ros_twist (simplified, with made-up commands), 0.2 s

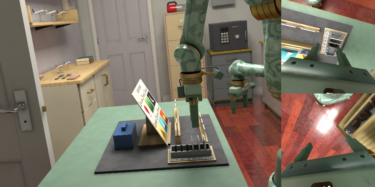R 383 -148 769, 0 0 -100, 0 100 0, 110. L 152 550 953, 0 1 -100, -64 77 1, 57. Base. Camera -423 1314 1271, 71 -67 -22, -70 -70 -11

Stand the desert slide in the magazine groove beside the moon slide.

right_twist: {linear: {x: 0.000, y: 0.000, z: 0.000}, angular: {x: 0.00, y: 0.00, z: 0.00}}
right_gripper: {position: 0.110}
left_twist: {linear: {x: 0.038, y: -0.125, z: -0.008}, angular: {x: 0.00, y: 0.00, z: 0.00}}
left_gripper: {position: 0.057}
cmd_vel: {linear: {x: 0.000, y: 0.000}, angular: {z: 0.00}}
